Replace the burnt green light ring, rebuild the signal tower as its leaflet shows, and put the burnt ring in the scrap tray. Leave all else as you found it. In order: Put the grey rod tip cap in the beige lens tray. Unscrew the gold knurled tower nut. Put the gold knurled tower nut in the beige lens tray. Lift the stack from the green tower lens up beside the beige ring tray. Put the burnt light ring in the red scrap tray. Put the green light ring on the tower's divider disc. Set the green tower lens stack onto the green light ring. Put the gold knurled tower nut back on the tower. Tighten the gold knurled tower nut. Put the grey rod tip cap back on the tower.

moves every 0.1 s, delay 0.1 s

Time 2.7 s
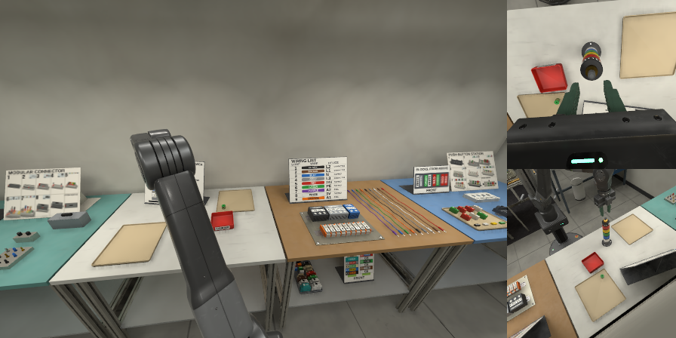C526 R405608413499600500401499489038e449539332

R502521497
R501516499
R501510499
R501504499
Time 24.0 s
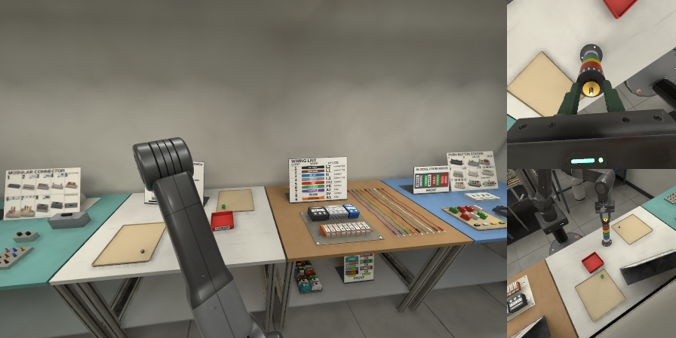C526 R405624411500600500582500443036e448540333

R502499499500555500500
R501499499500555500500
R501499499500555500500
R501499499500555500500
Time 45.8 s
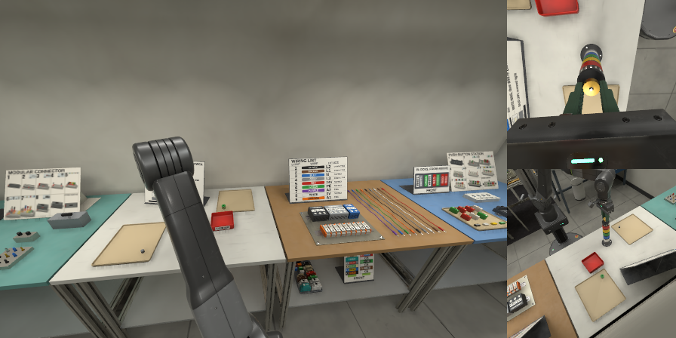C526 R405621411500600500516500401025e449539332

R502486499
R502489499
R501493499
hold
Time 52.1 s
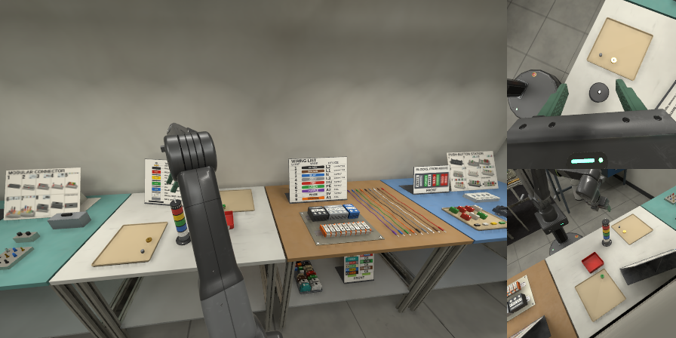C526 R407603407453583470446499584076e461538338

R520537500497517506500
R516538501497517506500
R514539501498517506500
R512540501499517506500
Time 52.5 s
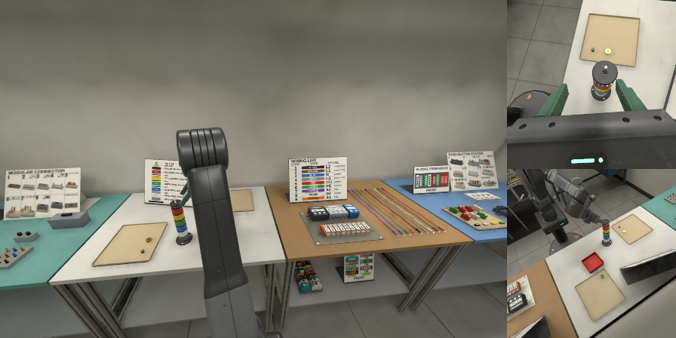C526 R415620408439576480469500595076e469535336

R508541501499517507500
R505541501499517507500
R499540502499517507500
R493538502500516506500
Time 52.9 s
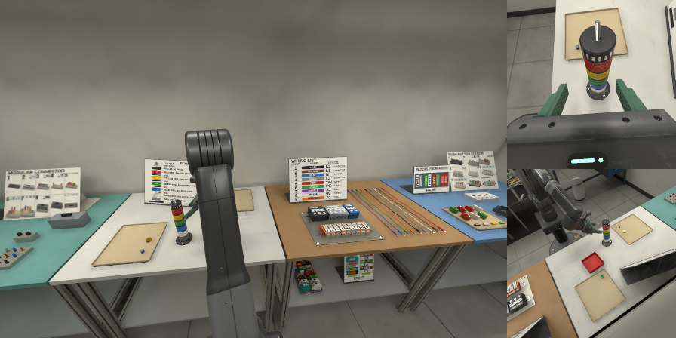C526 R418639409428569496495500600076e471536340

R486528503501512505500
R480517502501508503500
R476509502
R476506502500501501500
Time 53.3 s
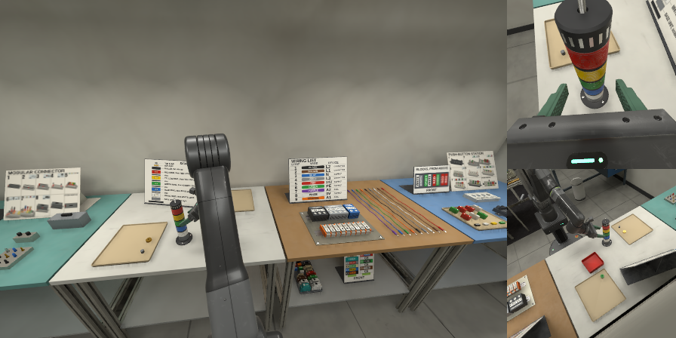C526 R411650410424564509511500599076e469540345

R481505502
R487503501
R493501499
hold
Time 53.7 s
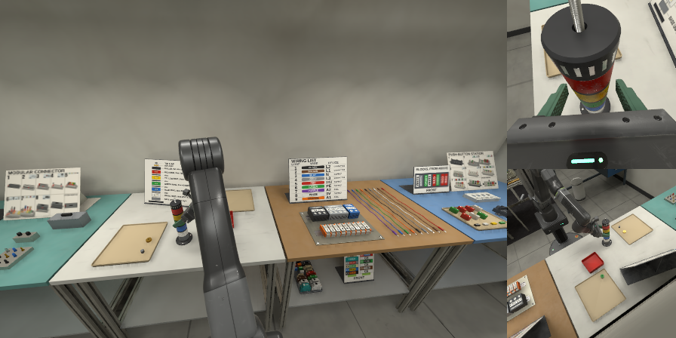C526 R403652411423564509512500599076e464543346

hold
R501498500500500500460
R501499500500500500460
R501499499500500500460
hold
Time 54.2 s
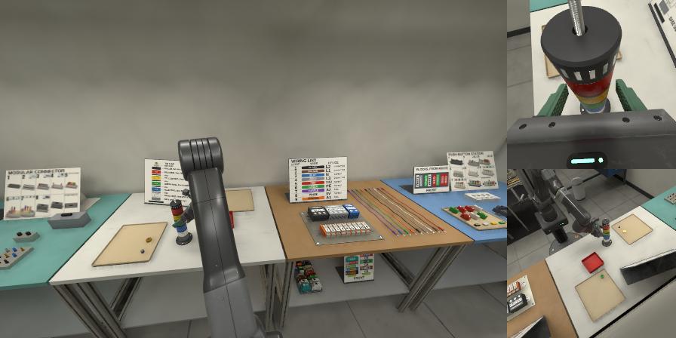C526 R403652412423564509512500599076e464543347

R501499499500500500460
R500499499500500500490
R500498499500500500490
R501495499501500500490
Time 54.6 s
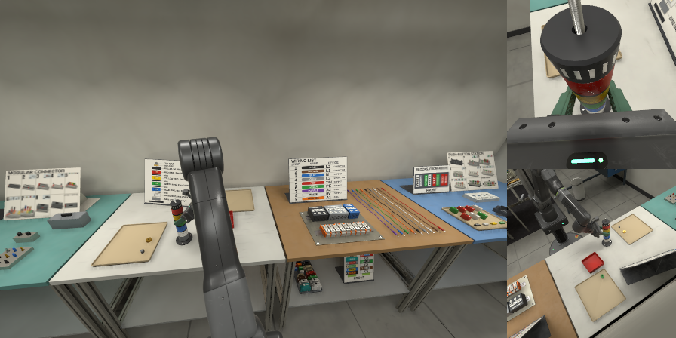C526 R403652411424564509512501599048e464543347

R501489499
R501481499500500500500
R501474499
R501469499
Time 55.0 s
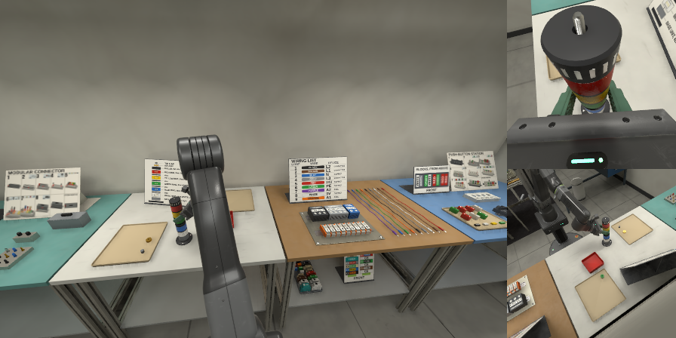C526 R403646411424564509512500599048e465541344

R500467499
R500466499
R501465499
R501465499
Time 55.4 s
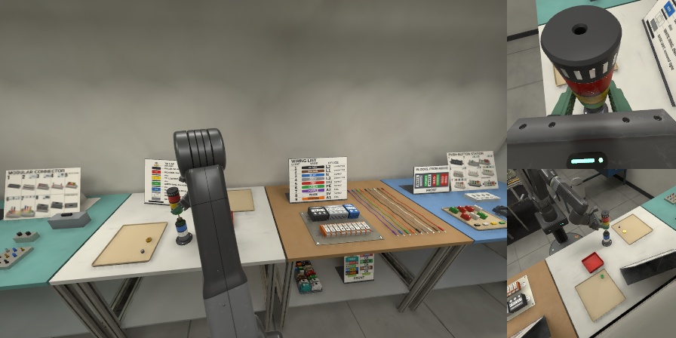C526 R403632411424564509512500599048e467535337

R501466499
R501466500
R500468500
R501475499
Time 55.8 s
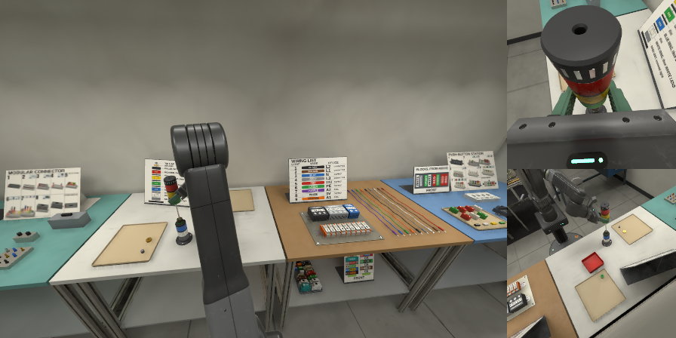C526 R403618412424564509512500599048e470531330

R501483499
R501491499
hold
hold
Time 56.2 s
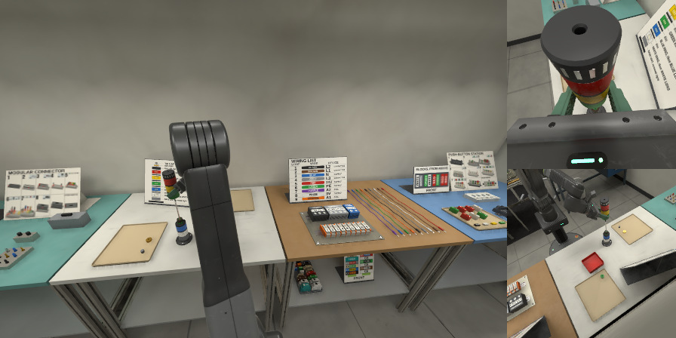C526 R403612412424564509512500599048e471529327

R505497504500501500500
R510496511500503500500
R517499519500505500500
R523502526501506500500
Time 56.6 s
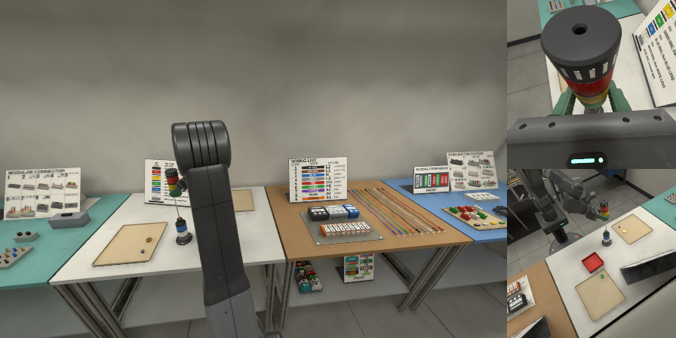C526 R406611415424564511515500599048e471529327

R528505532501508501500
R530508535500509501500
R531512536500509500500
R531513536500509500500
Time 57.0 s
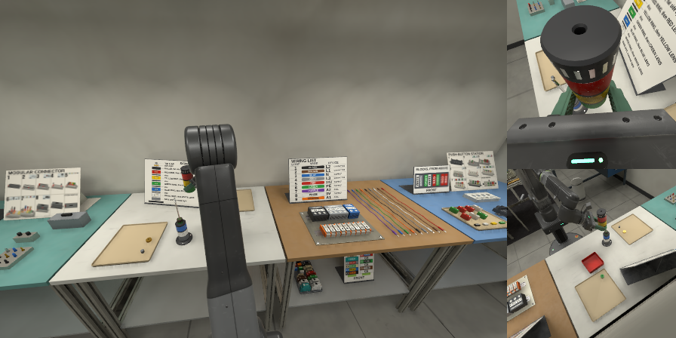C526 R418615430426564520526500597048e474533334

R531514535500509500500
R530516535501509500500
R530517535501509500500
R529518535500509500500
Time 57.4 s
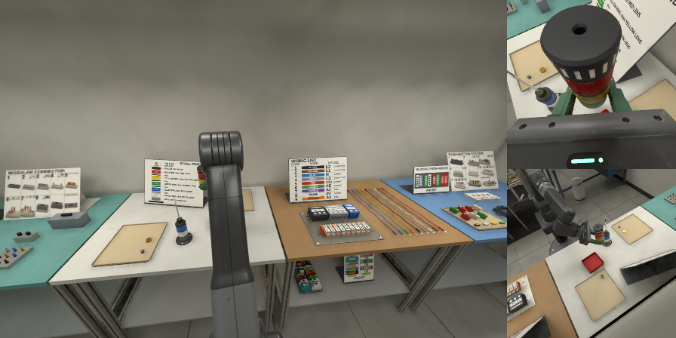C526 R431622446429564530539500592048e477538344

R529519534500509500500
R529520533501509500500
R528521532501509500500
R528523532501509500500
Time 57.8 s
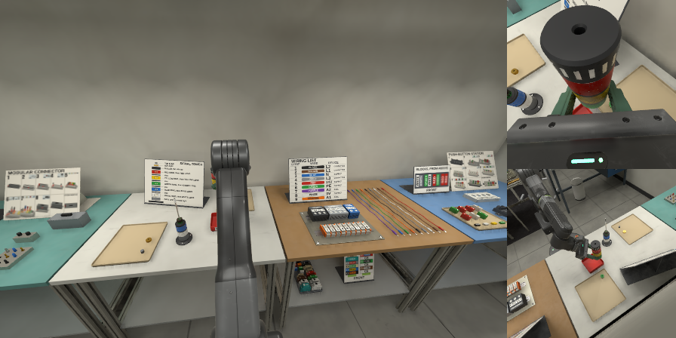C526 R444631461434564539551500586048e481546355

R527525532500509500500
R526526531500509500500
R525528530501509500500
R525529529501509500500
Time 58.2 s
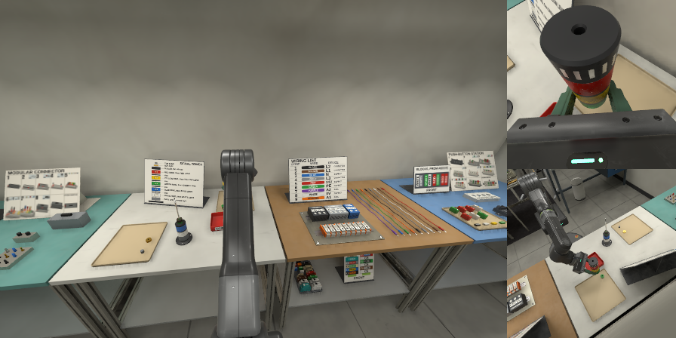C526 R456643475439564547562501579048e485557365

R523531527500509499500
R522534525500509499500
R520536523501509500500
R518537520501508500500
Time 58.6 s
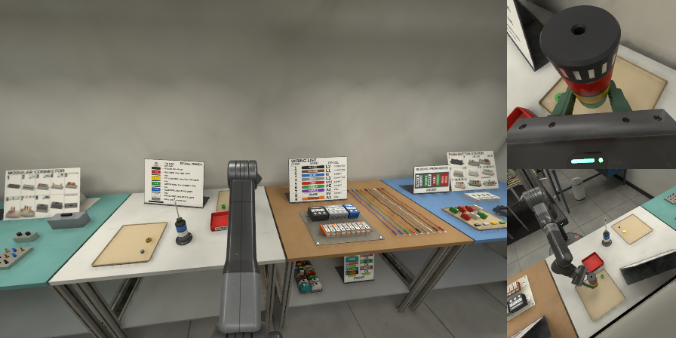C526 R465656486446565554570501571048e488569374

R512536514501507500500
R507533508500506500500
R503526503
R501521500
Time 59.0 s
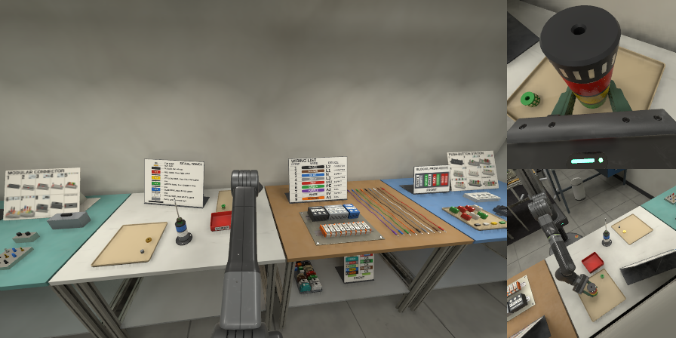C526 R471673493452564559578501563048e489582380

R500515499
R500509499501500500530
R500504499
hold
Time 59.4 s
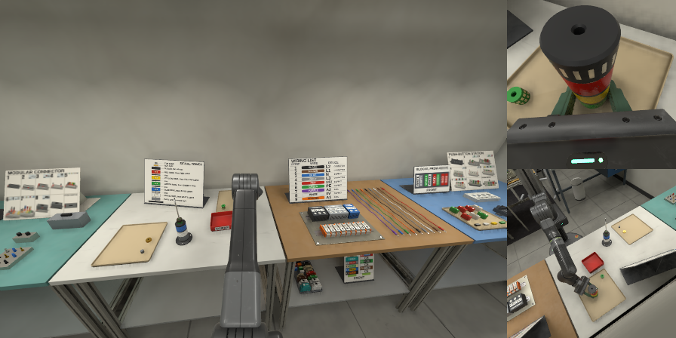C526 R471679493452564560578500562048e489586382

hold
hold
hold
hold
hold
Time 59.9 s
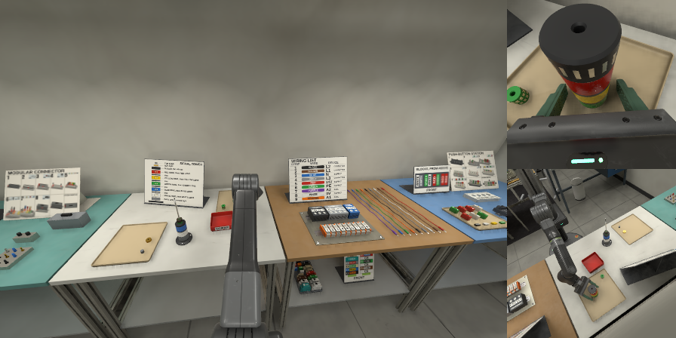C526 R471680494452564560578500563078e489587383

hold
hold
R498498499
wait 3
R500492499
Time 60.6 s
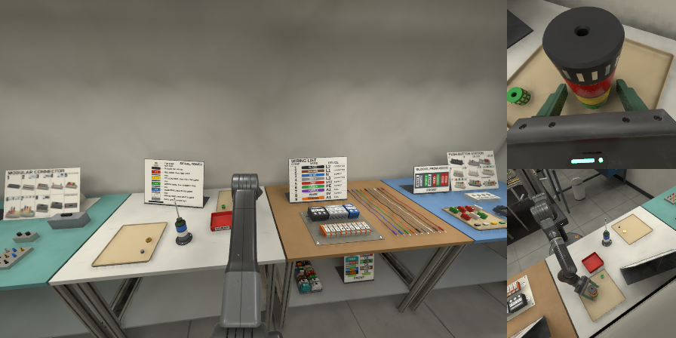C526 R471679494452564560578500563078e489586382

R500482499
R500468498
R500458498
R500450499
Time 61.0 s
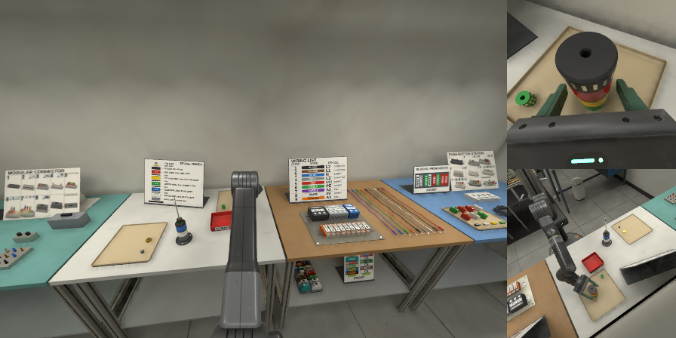C526 R471672493452564560578500562078e489582380

R499449499
R498453497500499500500
R496460493500497500472
R489468482500494500500
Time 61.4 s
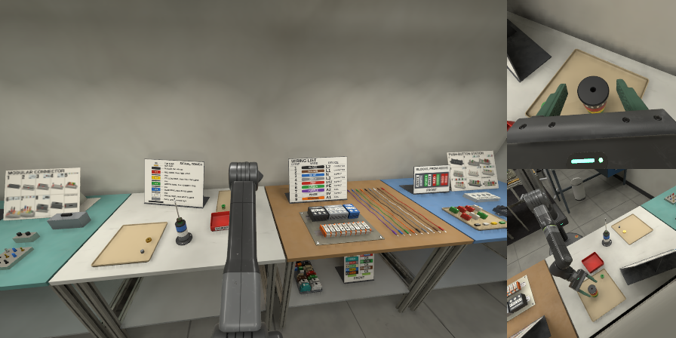C526 R471651493452564560578500563078e488570375

R480476469500491500500
R474483459500489500500
R471489454500488500500
R471495453500488500500
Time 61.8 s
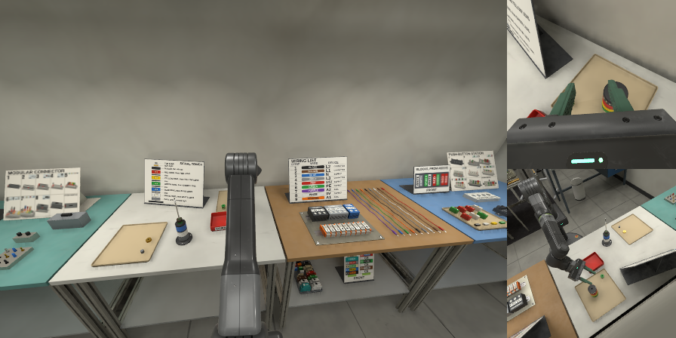C526 R463640481445564554570500572050e487559366

R470498453499489500500
R469500453499489500500
R469501453500488500500
R469503453500488500500
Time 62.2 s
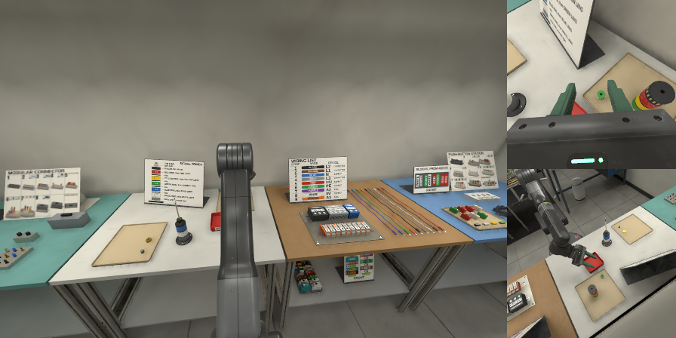C526 R452639464438564545558500581050e483548357

R469504454499488500500
R469505454499488500500
R469506454500488500500
R468507455500488500500
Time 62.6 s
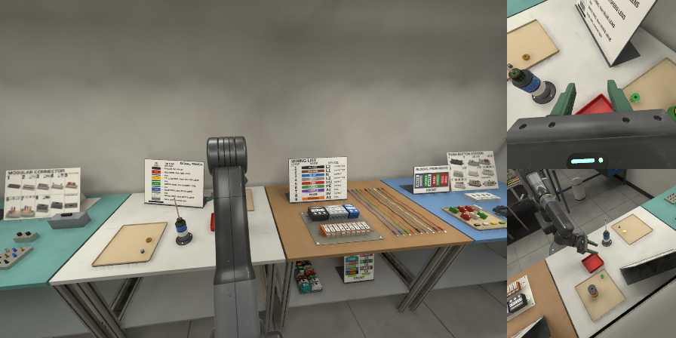C526 R436641441430564532541500591050e479543350

R468508456500488500500
R467509457499489500500
R467509459499489501500
R468510465500489501500
